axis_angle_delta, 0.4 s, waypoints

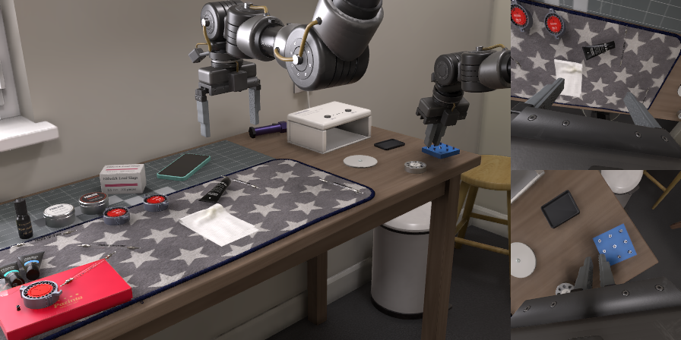R 503 -321 45, 32 -11 -94, -34 -94 0, 13. L 595 218 182, 0 0 -100, 0 -100 0, 110. Camera -391 874 546, 75 -55 -37, -60 -80 -4

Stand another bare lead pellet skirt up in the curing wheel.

right position: 1.0 -2.2 -0.8; rotation: -0.25 -0.37 -0.89 0.3
left position: 0.0 0.0 0.0; rotation: 0.01 0.06 -1.00 0.1
